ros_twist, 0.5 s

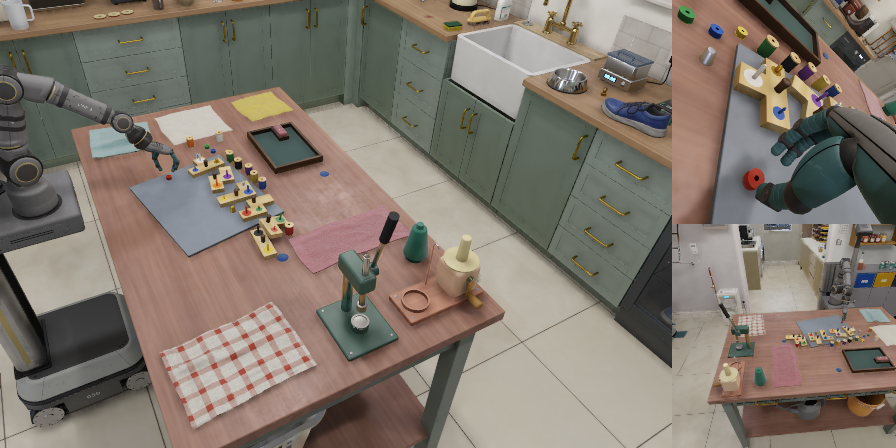R 477 -73 55, 0 0 -100, 93 -37 -1, 28, tips 12 19 104, 20 60 106, 5 60 106. Base. Camera 243 -1625 1084, 39 65 -65, 88 -48 4

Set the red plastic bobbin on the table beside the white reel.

twist: {linear: {x: 0.000, y: 0.001, z: -0.049}, angular: {x: -0.01, y: -0.01, z: 0.00}}
gripper: {position: 0.028}
thumb: {thumb_x: 0.000, thumb_y: 0.000, thumb_z: 0.000}
index: {index_x: 0.000, index_y: 0.000, index_z: 0.000}
middle: {middle_x: 0.000, middle_y: 0.000, middle_z: 0.000}
cmd_vel: {linear: {x: 0.000, y: 0.000}, angular: {z: 0.000}}
